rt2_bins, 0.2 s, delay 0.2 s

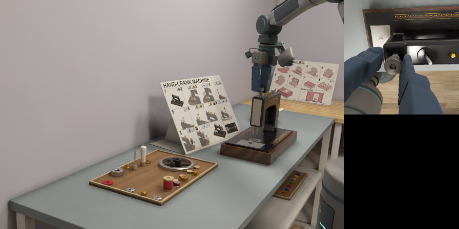R 319 -496 260, 1 1 -100, -66 -75 -1, 29. Base. Camera 498 1157 521, 10 -97 -23, -99 -11 5

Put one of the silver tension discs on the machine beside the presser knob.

0 127 127 130 128 128 128 157 128 128 128
